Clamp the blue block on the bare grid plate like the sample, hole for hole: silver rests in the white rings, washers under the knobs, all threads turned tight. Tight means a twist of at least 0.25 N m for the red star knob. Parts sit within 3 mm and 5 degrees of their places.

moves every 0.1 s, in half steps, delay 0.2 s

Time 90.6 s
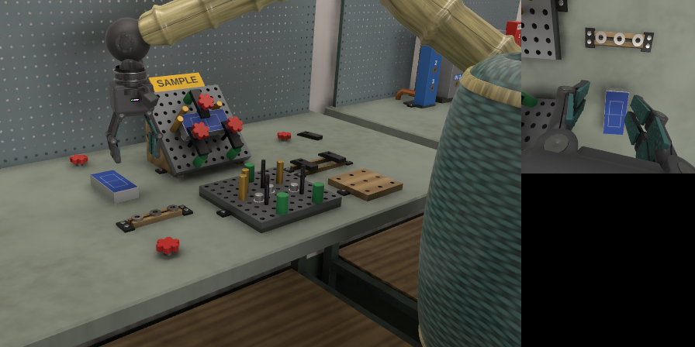C521 R433595521500600500411500454069e549498526

R452538529501482502500
R469534519501486502500
R485526509501490502500
R493518503
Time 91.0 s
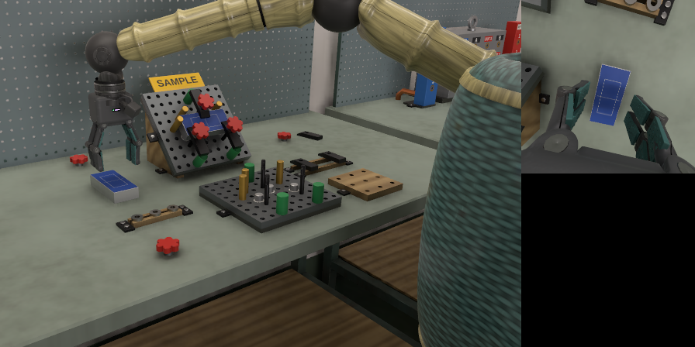C521 R421603529499600500420499440069e539516527

R496510502503498501500
R500506500501498502500
hold
R500500500500500500500
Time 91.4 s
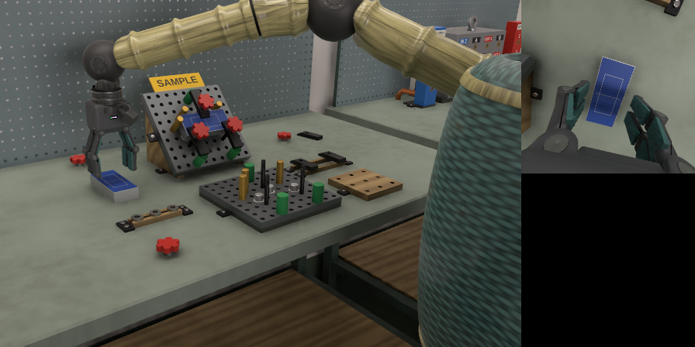C521 R419607530499600501422500437069e537520527

hold
hold
hold
hold
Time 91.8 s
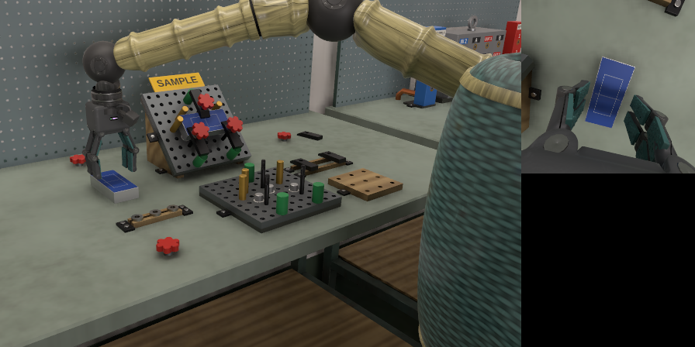C521 R419607529499600501422499437069e537520527

hold
R502510499
R504520500
R503528501
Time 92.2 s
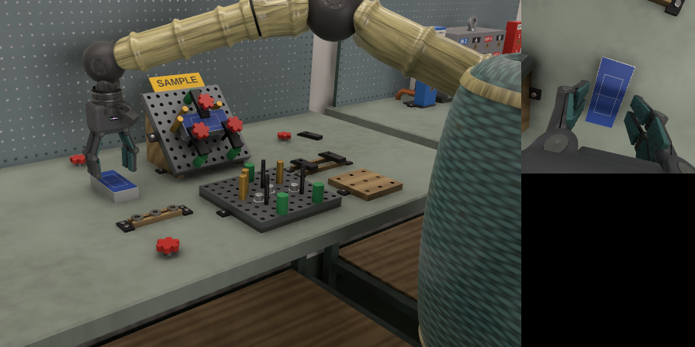C521 R419607530499600501422499437069e537520527

R502528499
R502524499
R500514500e501508506
R500508500e500508509
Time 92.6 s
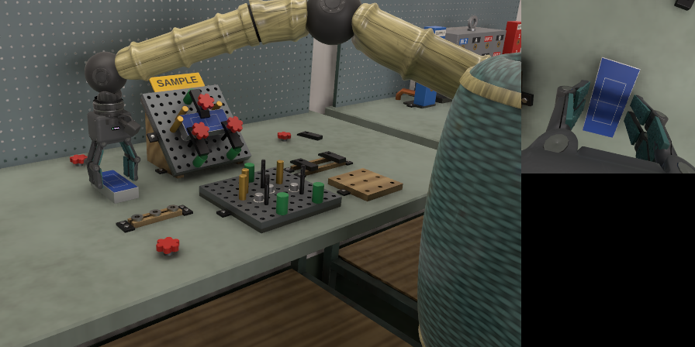C521 R420613529499600500422499437069e536522527

R501506502e500504504
hold
hold
R499498498500498500460
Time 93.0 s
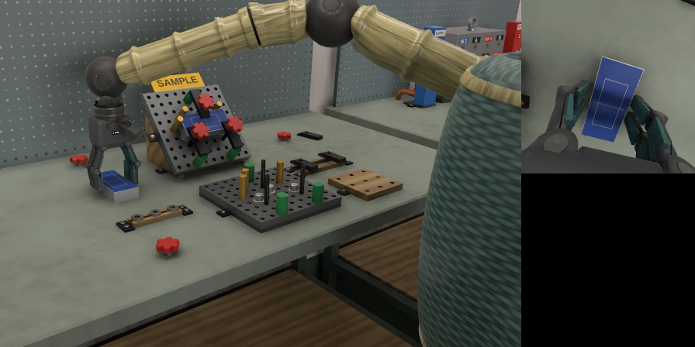C521 R420615530499600501422499437069e536523529

R499500498500498500460
R500500500500500500460
R502500499500500500490
R502500499500500500490
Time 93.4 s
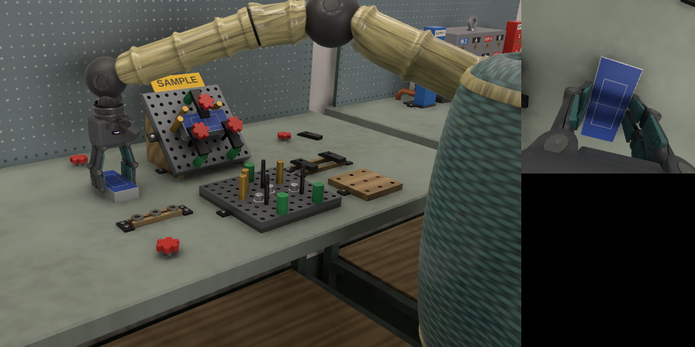C521 R420615530499600501423499436058e536524528

R500500500500500500490
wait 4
R500484500
R502468499
R509446500500492500500
R522434499501482502500
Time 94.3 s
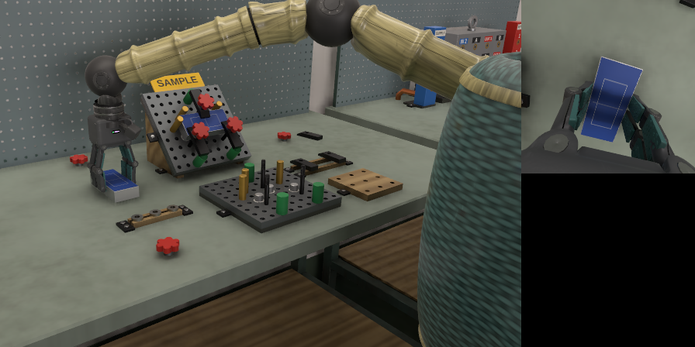C521 R420614530499600500423499436058e536523528

R542440496501474502500
R561454494500468500500e553438537
R572464493499464498500
R577470495499462498500
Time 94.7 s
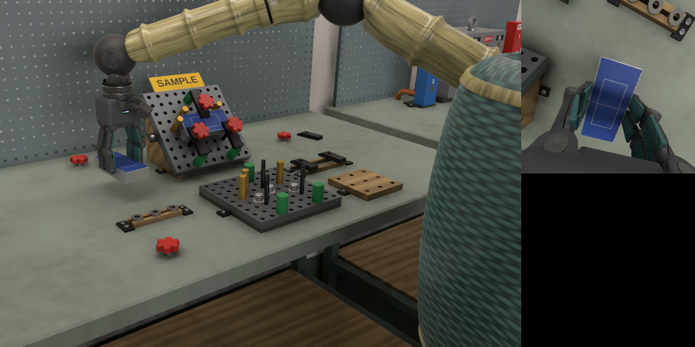C521 R426602529498600501433499425058e542513530

R578476492499462498500
R577478490499464498500
R576482493499464498500
R579482494499462498500e562468542
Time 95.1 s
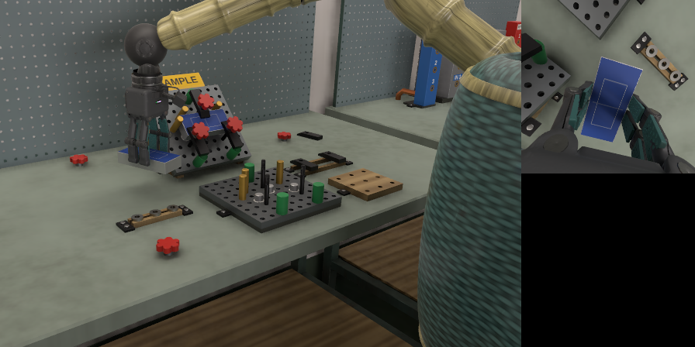C521 R443597527498600501457500410058e556500539

R578482492499464498500e562474544
R578484492499464498500
R578484492499464498500
R578482492499462498500
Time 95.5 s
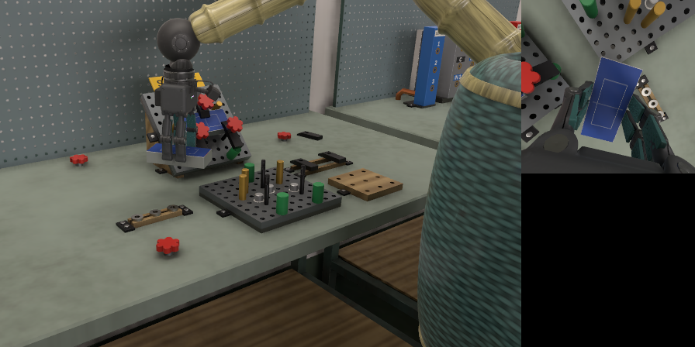C521 R458594526498600500480500402058e569492547

R579482494499462498500
R577484495500464500500e564486538
R576486493500464500500
R578484492499464498500
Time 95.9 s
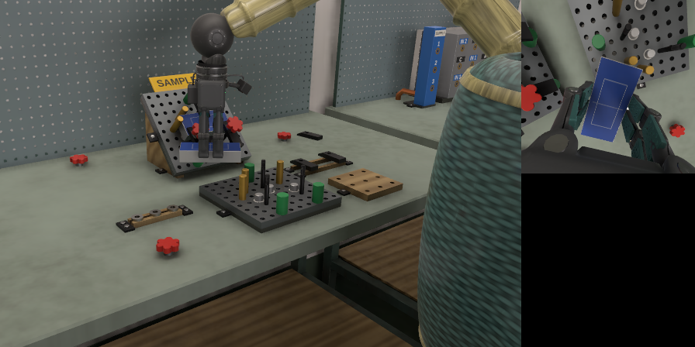C521 R475591525498600500509500400058e583486554

R578484492499462498500
R578484492499462498500
R576488493499464498500e563504535
R572492493499466498500
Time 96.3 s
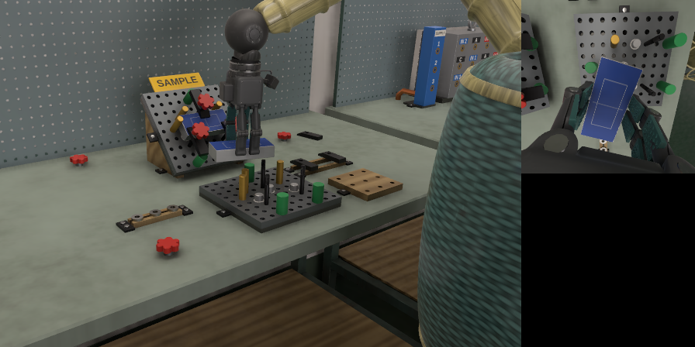C521 R494588523498600500539500408058e598484562

R556500496499472498500
R536508496500478500500
R516516497499488498500
R504518500499496498500
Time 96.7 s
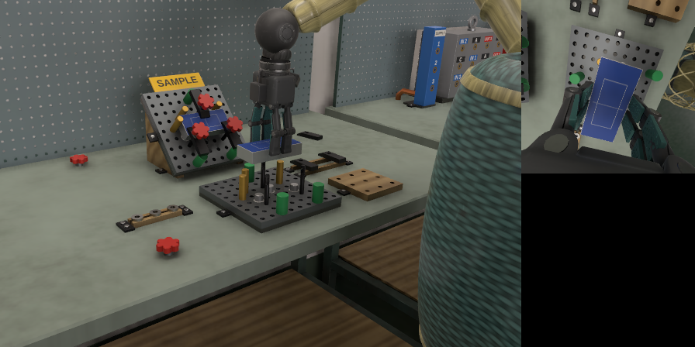C521 R507588522498600499558500419058e610484568

R500512500
R499504498
R499500498
hold
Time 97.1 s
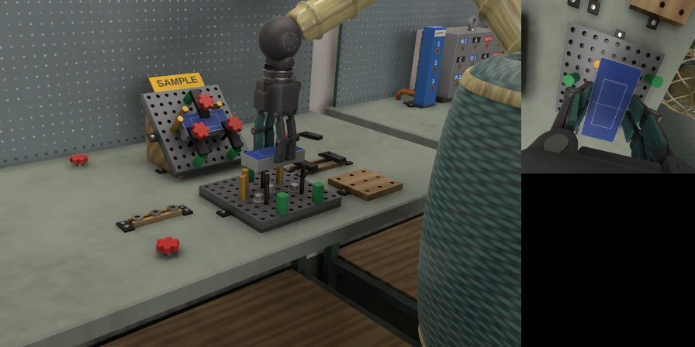C521 R509592522499600498563499422058e610486569

hold
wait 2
R502496499
R505498497
R506502495
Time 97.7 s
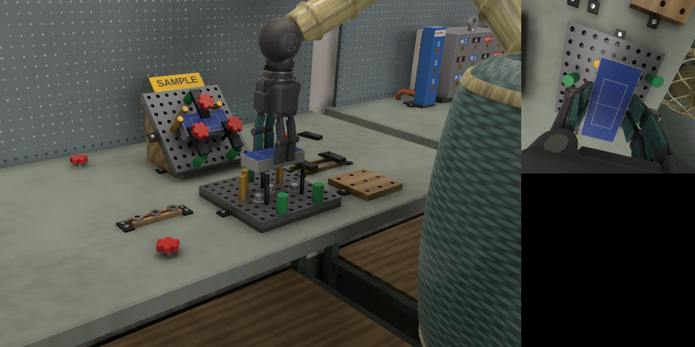C521 R509592521499600498563500422058e610486569

R503502496
R500504500e499508507
R500506500
R502508499
